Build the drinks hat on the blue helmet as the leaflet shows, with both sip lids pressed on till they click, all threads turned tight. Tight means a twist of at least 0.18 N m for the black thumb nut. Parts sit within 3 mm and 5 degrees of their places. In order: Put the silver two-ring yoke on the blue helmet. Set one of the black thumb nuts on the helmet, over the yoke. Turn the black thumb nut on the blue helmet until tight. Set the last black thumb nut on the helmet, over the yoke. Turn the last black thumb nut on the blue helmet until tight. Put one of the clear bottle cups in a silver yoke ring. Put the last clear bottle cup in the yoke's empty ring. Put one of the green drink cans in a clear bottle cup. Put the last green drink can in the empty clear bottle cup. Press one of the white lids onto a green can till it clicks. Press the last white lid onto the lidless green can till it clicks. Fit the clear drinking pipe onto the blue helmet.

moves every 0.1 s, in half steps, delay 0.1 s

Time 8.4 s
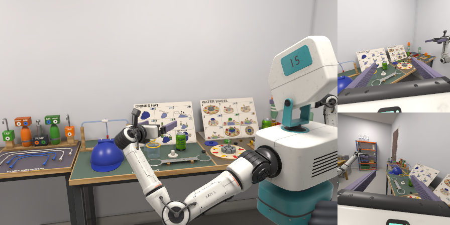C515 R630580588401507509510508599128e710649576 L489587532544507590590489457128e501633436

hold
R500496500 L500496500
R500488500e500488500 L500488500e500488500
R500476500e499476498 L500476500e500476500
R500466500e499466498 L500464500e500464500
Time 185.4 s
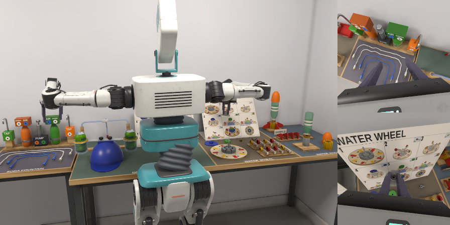C515 R594627717508586551599500486020e624569616 L314617656475591534580500560084e360565564

R374478488500464500500e484500530
R375480483498464501500e481506532
R376482477498464501500
R376486473501464502500
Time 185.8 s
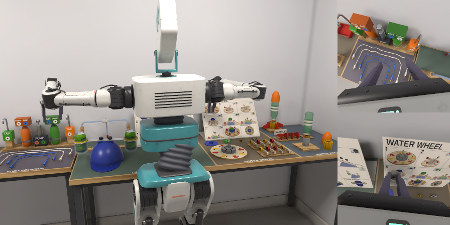C515 R567622714494586551599499512020e620571622 L314617656475591534580500560084e360565564

R377486467501464502500
R379486463500464500500
R380490458498464501500
R381492452498464501500e465504541
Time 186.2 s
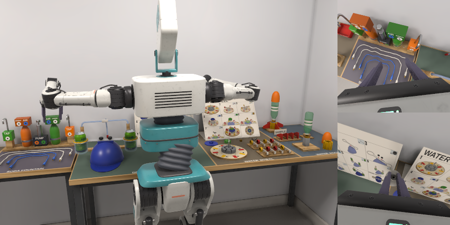C515 R540619707480586548592499539019e614574630 L314617656475591534580500560084e360565564

R382492446500464500500e462504540
R386492441500464500500
R388494438498464501500
R392498433498464501500
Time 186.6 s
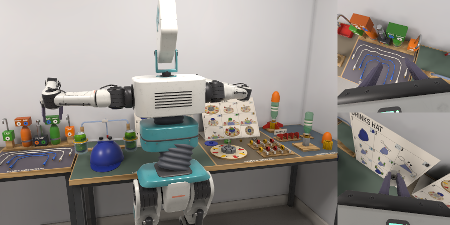C515 R514617695468586541578499563019e605576640 L314617656475591534580500560084e360565564

R394498429501464502500
R397500425501464502500
R399500421500466500500
R403502416498466501500
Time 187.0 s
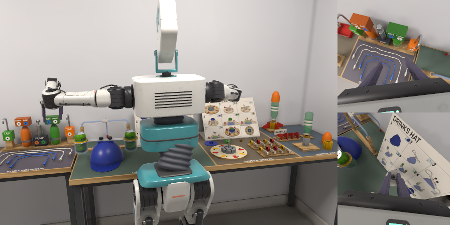C515 R491617679458586531558499581019e593578648 L314617656475591534580500560084e360565564

R406504414498466501500e431502530
R409504411498466501500
R413504409500468500500
R415506405500468500500
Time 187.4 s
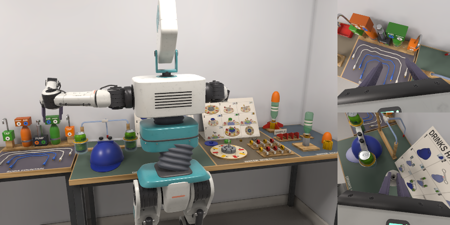C515 R470618659452586519536499593019e577580655 L314617656475591534580500560084e360565564

R419506408499468503500
R425508410499472503500
R443506425498478501500
R460506445500484500500
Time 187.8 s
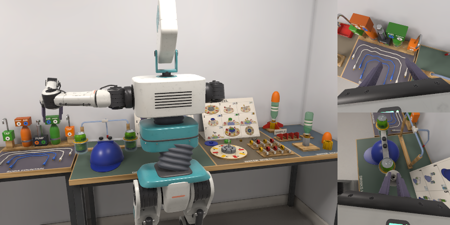C515 R453620639449586508514499599019e558582658 L314617656475591534580500560084e360565564

R479502473500490500500
hold
R500500500
hold
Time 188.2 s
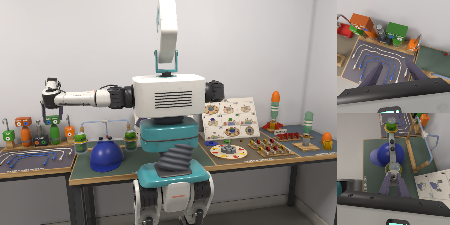C515 R449620634449586505508499600019e551582658 L314617656475591534580500560084e360565564

hold
hold
R485502503
R466504503
R456506506
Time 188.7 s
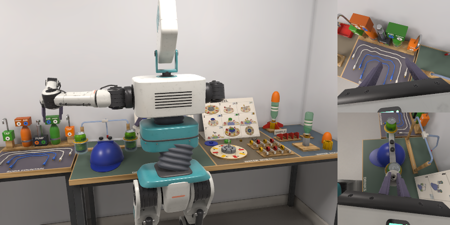C515 R447620635449586505508500600019e550582657 L314617656475591534580500560084e360565564

R453506505
R457508505
R466514503
R481518503
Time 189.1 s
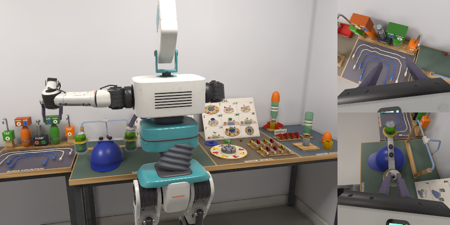C515 R437622636449586505508500600019e542582657 L314617656475591534580500560084e360565564

R492516503
R497510499
hold
R502500499
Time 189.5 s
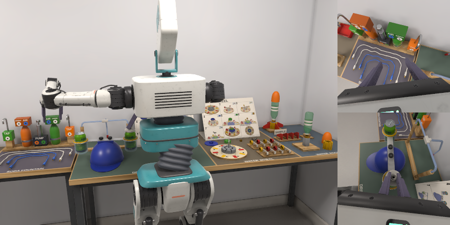C515 R436625636449586505508499600019e540584656 L314617656475591534580500560084e360565564

hold
R500500500
R500504500
R500510500
R500514500
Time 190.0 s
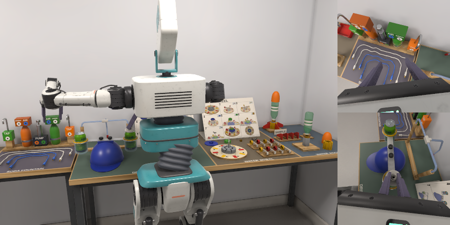C515 R436625636449586505508500600019e540584656 L314617656475591534580500560084e360565564

R500514500
R501516502
R501522502
R501528502
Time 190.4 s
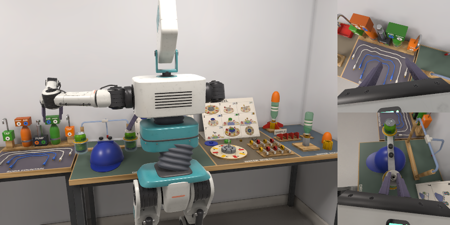C515 R436627636448585505508499600019e541585656 L314617656475591534580500560084e360565564

R500530500
hold
hold
R501522502
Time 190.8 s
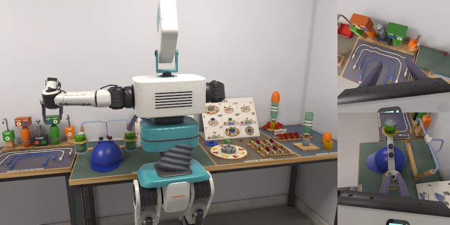C515 R436627636447585505508499600020e541585655 L314617656475591534580500560084e360565564

R501514502
R500506500
R500502500499500498522
R500500500
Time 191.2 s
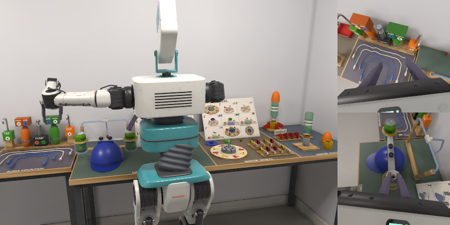C515 R436627636448585505508500600019e541585656 L314617656475591534580500560084e360565564

hold
hold
hold
hold
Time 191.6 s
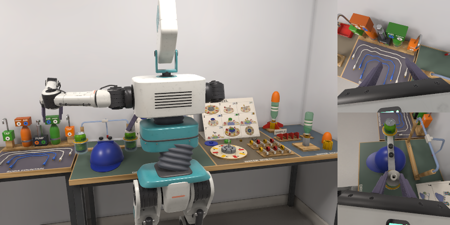C515 R436627636448585504508500600041e541585656 L314617656475591534580500560084e360565564

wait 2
R500474500 L527498504500508500460
R501450502 L559496509500516500500
R506438506500502500500 L587496511501524502500
R514440514500506500500 L607500513503528501500
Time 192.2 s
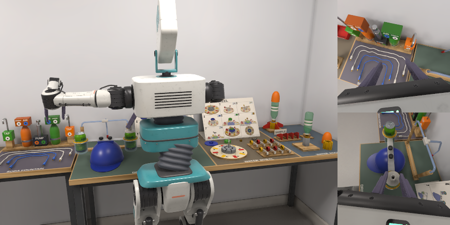C515 R436622636448585504508500600041e540582656 L320617657477591536584500555084e359565563

R533454538501514497500 L617502513502532499500
R554470563499522496500 L622502512502534499500
R570482579499526496500 L622506512502534499500
R575490587499528496500 L622508510502534499500
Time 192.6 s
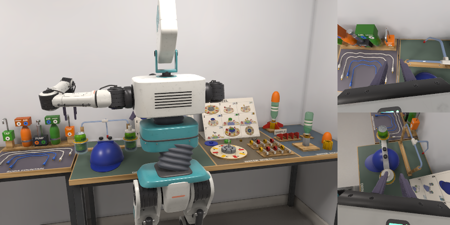C515 R443611644450586510519500598041e545576658 L345617660485590542594500534044e359565557

R576498589499530496500 L620510506502534499500
R578502587497530495500 L620512504502532499500
R580504586497530495500 L622514503502532499500e500500514
R578504587499530496500 L621516501500534500500e501500523
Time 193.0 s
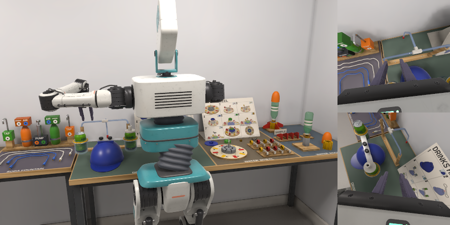C515 R460610663456588519540500592041e560575659 L372619661495589545600500509044e359566558

R578506587499530496500 L618518500502534499500
R577506586498530497500 L619520498501534497500
R575506582498530497500 L619522495501532497500
R568506577499528496500 L620522492502532499500
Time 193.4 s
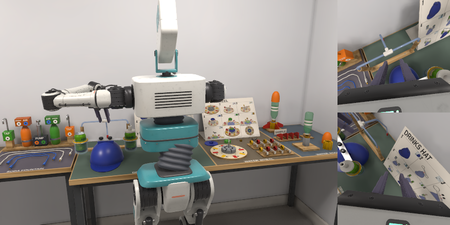C515 R477611682463589526559501580041e573574657 L398623661507589546599500484044e360567563

R556506561499522496500 L619524490502534499500
R539504544498516497500 L618526489502534499500e512516550
R520502523 L616528487501532497500e515516555
R506500506 L615530485501532497500e520524559
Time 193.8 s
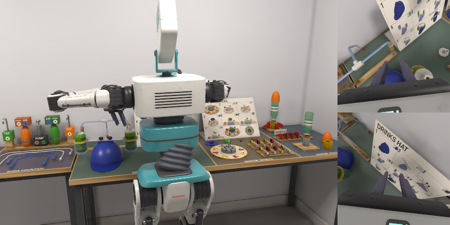C515 R489612696471591530572500569041e578573655 L424628659519588544592501460044e362571574

R500500500 L614530484502532499500e524528561
L615532481502532499500e532528565
L614534479501532497500e536530565
L613536478501532497500e542534563
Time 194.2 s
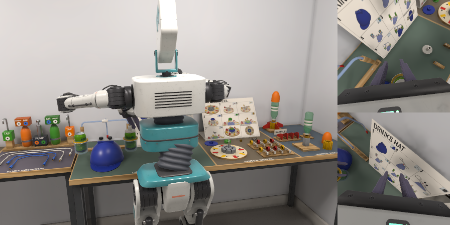C515 R490612697471591531573500569041e578573655 L450635656529588538579500439044e368576588

L611536476503532498500e548536561
L611536476503530498500e554536560
L609540473501530497500e559536556
L606542472501530497500
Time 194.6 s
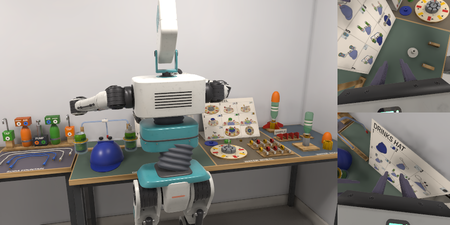C515 R490612697471591531573500569041e578574655 L475643650539587531563500422044e378584602

L602542473501530497500
L595540473501528497500
L575534476502522499500
L554524483502514499500
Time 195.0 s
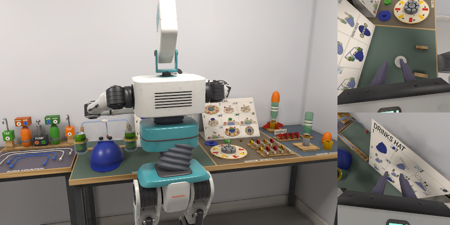C515 R490613697471591531573500569041e578574655 L497652644546586522543500410044e393592612

L528514491500508500500
L508504497
hold
hold
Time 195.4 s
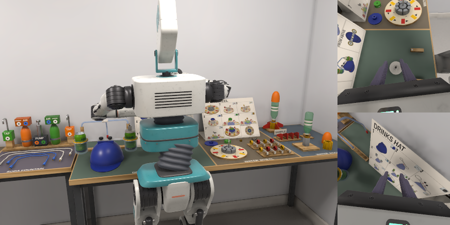C515 R490612697471591531573500569041e578574655 L505656642547586519537500407044e399595615

hold
L496518498501500497500
L493538493
L494550492
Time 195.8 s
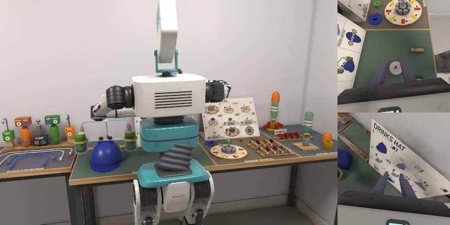C515 R490612697471591531573500569041e578574655 L504657642548586519537500407044e398596614

L498552497e503518491
L500544500
L500528500
L500514500
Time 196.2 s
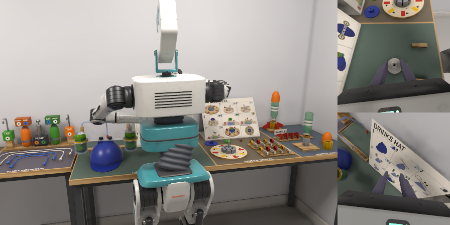C515 R490612697471591531573500569041e578574655 L504668641548585519537500407044e398600612

hold
hold
L500500500500500500460
L498500501500500500460
L498500501500500500460
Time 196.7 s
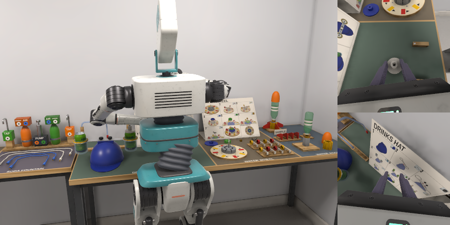C515 R490612697471591531573500569041e578574655 L504670641548585519536500407044e399601611

hold
L500500500500498500471
hold
hold
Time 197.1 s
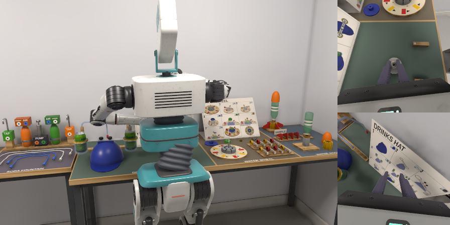C515 R490612697471591531573500569041e578574655 L504670641548585519537500407020e399601611

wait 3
L498478501
L493454504500498500500
L471442517500484500500
L446438531500470500500
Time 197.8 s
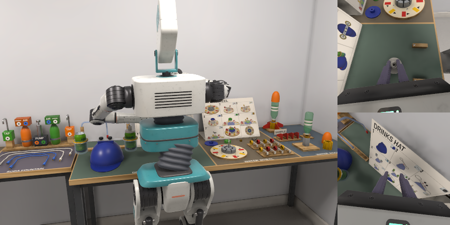C515 R490612697471591531573500569041e578574655 L503665641548585520538500407020e397599612

L425438543500458500500
L410440546500450500500
L402444544500446500500e452470472
L398446542498442501500e456468474
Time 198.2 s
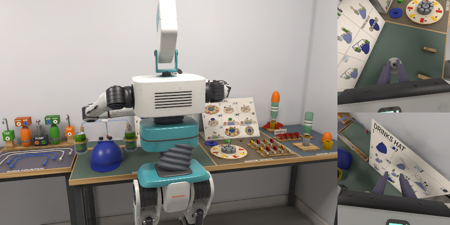C515 R490612697471591531573500569041e578574655 L487651649541585533564500423020e388594607

L395450537498440501500e462474472
L390454530501440502500e467476472
L387456522501438502500
L387458515500436500500
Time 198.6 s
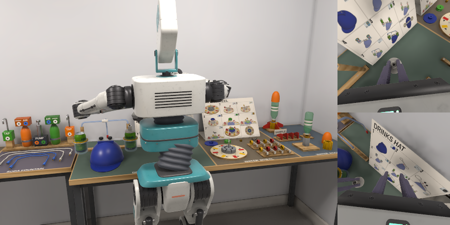C515 R490613697471591531573500569041e578574655 L464640657522585547591499458020e379588600

L386462506500434500500
L386464499499434503500
L388466491499436503500
L390470480498436501500e479476476
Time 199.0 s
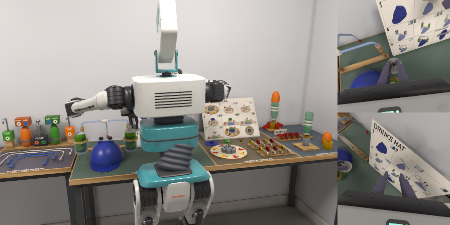C515 R490612697471591531573500569041e578574655 L439631659498585552600499506020e373584594

L389474471500436500500e477474470
L392476464500436500500
L393478456498436501500
L395480448498436501500
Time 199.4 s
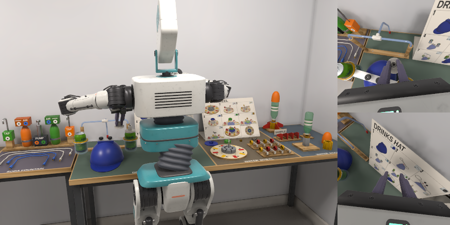C515 R490613697471591531573500569041e578574655 L415625653474585545586499552020e368579587

L397484439498436501500e481480457
L398488431498436501500e479466451
L404490429498438501500e482470447
L414492430498444501500e485482445
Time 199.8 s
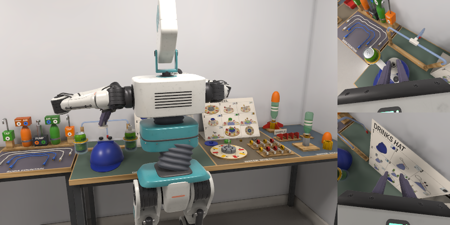C515 R490612697471591531573500569041e578574655 L392621640456586527551499586020e363574576

L434496441500456500500e488484450
L456500455501470502500
L477500477498484501500
L493500493
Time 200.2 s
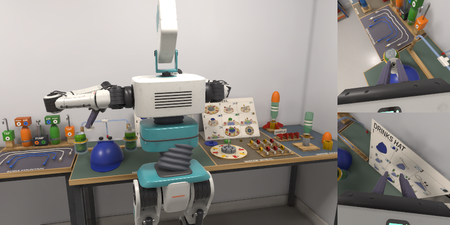C515 R490613697471591531573500569041e578574655 L377620627449585511520499598020e360570565

hold
hold
hold
L483502504
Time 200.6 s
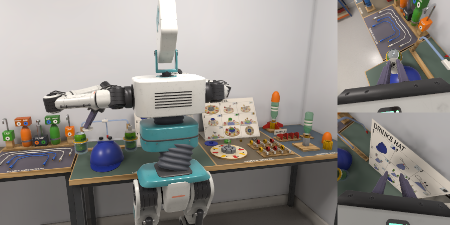C515 R490612697471591531573500569041e578574655 L376620626449586509517500598020e360570565

L466504506
L457506507
L455508508503500501500
L458510509
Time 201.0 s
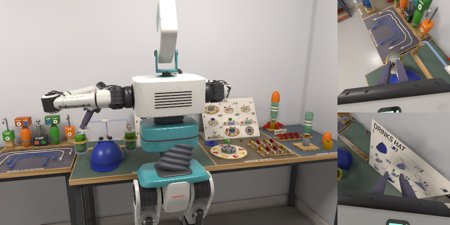C515 R490612697471591531573500569041e578574655 L369621628449586509517500599020e360569561

L466514506
L481518503
L492518503
hold
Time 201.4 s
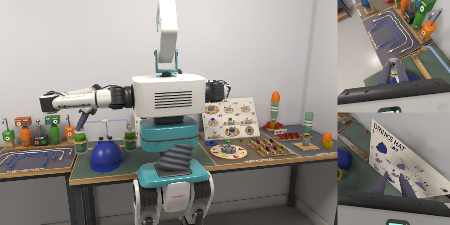C515 R490612697471591531573500569041e578574655 L363624629449585510517499598020e359568557

hold
hold
L500506500
L500512500
L501514497
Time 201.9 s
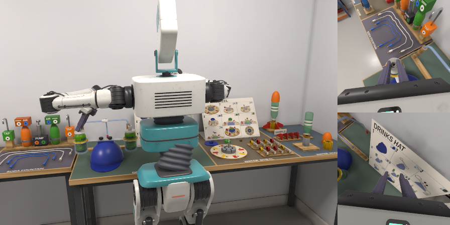C515 R490612697471591531573500569041e578574655 L362625629449585510517499598020e359569557

L500518500
L500524500499500498500
L500528500
L500534500
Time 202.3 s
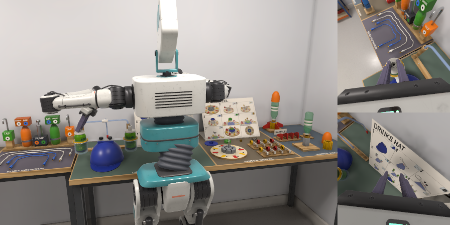C515 R490612696471591531573500569041e578573655 L362626629448585509517500599021e359569558

L500538500
L503538501
hold
hold
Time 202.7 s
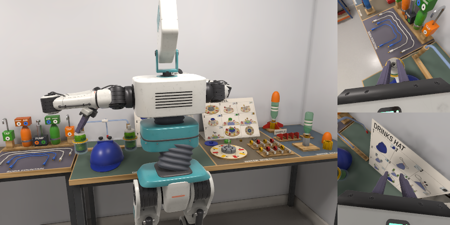C515 R491612696471591531573500569041e578574655 L362627629447584509516500599020e360570558

hold
L503520501
L503512501
L501506502
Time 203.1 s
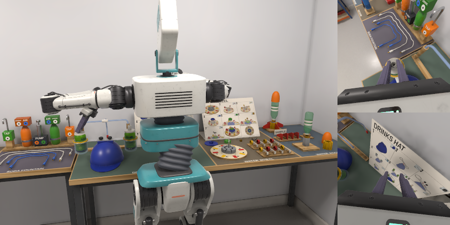C515 R490612696471591531573500569041e578574655 L362627629447584509517499599020e360570558

L500502500499502496522
L502500499
hold
hold
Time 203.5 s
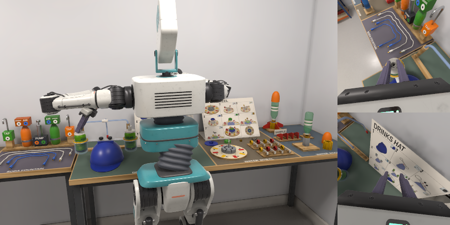C515 R490612697471591531573500569041e578574655 L362627629448585510518500598033e359569558

hold
hold
hold
hold
L500474500
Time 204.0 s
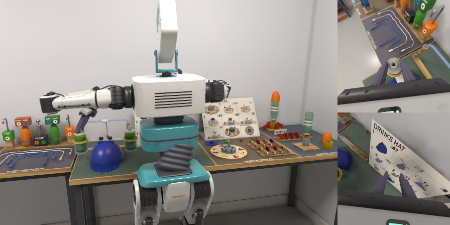C515 R490612697471591531573500569041e578574655 L362627629449585510518500598042e359569557

L501446502499500498494
L504434507499504498500
L508436519499510496500
L521452546497526488500
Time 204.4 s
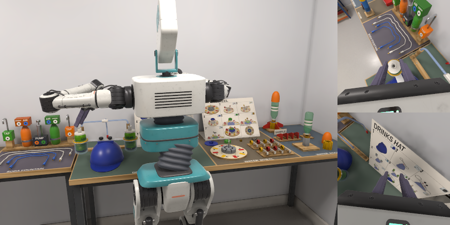C515 R490612697471591531573500569041e578574655 L363616630450586511520500598042e359568558

L536472572493542483500
L545488588491552479500
L547498596487558477500e510502565
L547504596486560478500
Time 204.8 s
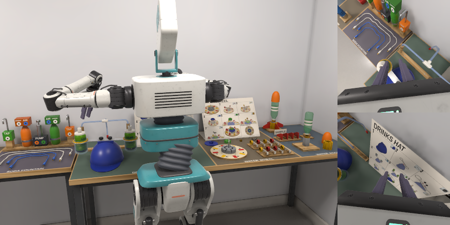C515 R490612697471591531573500569041e578574655 L371610646467593519550500586036e360568567

L548508593484560480500
L548510590483558482500
L547512589480558485500
L543512586479558487500
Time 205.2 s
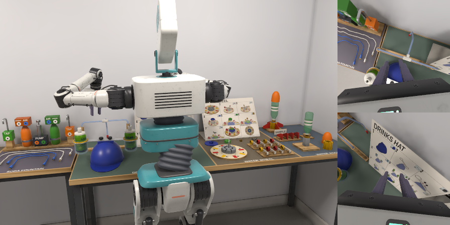C515 R490612697471591531573500569041e578574655 L382612666490598515583500556036e365568586

L540512581480554492500
L531510564485544496500
L523506545489532498500
L510504522494516499500
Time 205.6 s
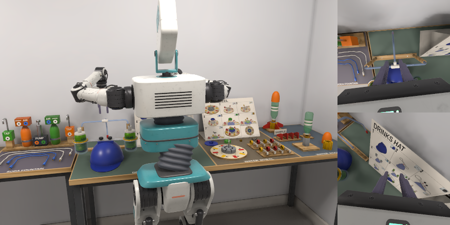C515 R490613697471591531573500569041e578574655 L390614682500600502597499522036e379566607

hold
L497502499501500502500
hold
hold
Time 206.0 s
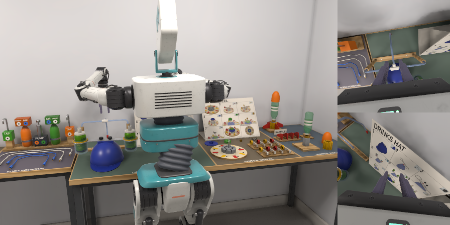C515 R490612696471591531573500569041e578574655 L391614684500600500598500518036e383565611

hold
hold
L498518497
L497538495
L497552495
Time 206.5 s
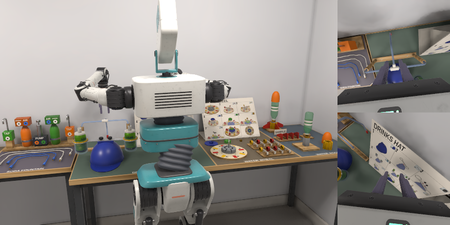C515 R490612697471591531573500569041e578574655 L390616683500600500598500518036e382566611

L498552497500498500500
L500542500
L501528502
L500514500
